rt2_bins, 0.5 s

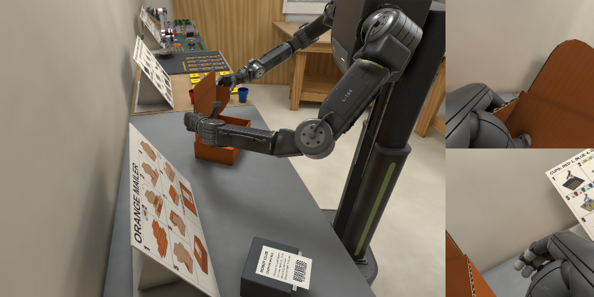R 517 -178 969, 23 92 -31, 97 -22 7, 43, tips 13 11 104, 17 67 105, 3 67 105, -10 67 102, -23 69 92. L 589 54 968, -11 -94 -32, -99 13 -4, 0, tips 13 -37 101, 14 -47 104, 4 -48 103, -10 -49 101, -22 -51 92. Base. Camera 428 978 1463, 7 -82 -57, -100 -8 -1

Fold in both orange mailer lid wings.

0 127 127 128 130 128 130 122 127 126 128 128 128 128 128 128 128 128 128 128 128 128 128 128 128 128 128 128 128 255 128 128 128 127 129 127 128 128 128 128 128 128 127 128 128 128 128 128
